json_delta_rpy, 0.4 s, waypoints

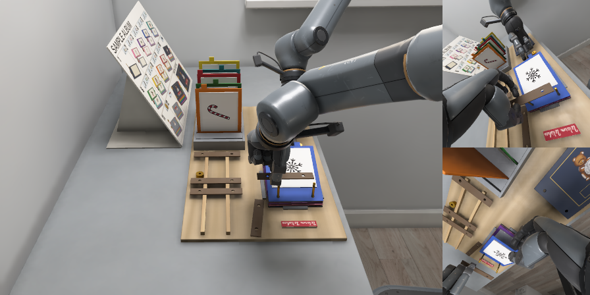R 499 -50 79, -9 96 -25, 3 -25 -97, 14, tips 17 32 123, 25 62 124, 6 63 124, -13 41 63. L 539 109 81, 0 0 -100, -30 95 0, 6, tips 16 -29 108, 25 -58 110, 6 -45 64, -14 -43 57. Base. Camera 551 816 582, 10 -84 -53, -99 -11 -1

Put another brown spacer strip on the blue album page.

{"right": {"position": {"x": 9.3, "y": -22.9, "z": 53.1}, "rotation": {"roll": -7.7, "pitch": -0.7, "yaw": -0.1}, "grip": 0.00, "thumb": {"thumb_x": 2.2, "thumb_y": 17.9, "thumb_z": -5.1}, "index": {"index_x": -1.0, "index_y": -8.3, "index_z": -2.2}, "middle": {"middle_x": 0.0, "middle_y": -8.3, "middle_z": -3.2}, "ring": {"ring_x": 0.1, "ring_y": -0.8, "ring_z": -0.9}}, "left": {"position": {"x": -22.2, "y": -15.9, "z": -9.5}, "rotation": {"roll": -0.1, "pitch": 0.2, "yaw": -0.1}, "grip": 0.00, "thumb": {"thumb_x": 2.2, "thumb_y": -12.0, "thumb_z": -5.3}, "index": {"index_x": -0.9, "index_y": 11.6, "index_z": -6.7}, "middle": {"middle_x": 0.0, "middle_y": 0.0, "middle_z": -0.1}, "ring": {"ring_x": 0.2, "ring_y": 0.7, "ring_z": 0.5}}}
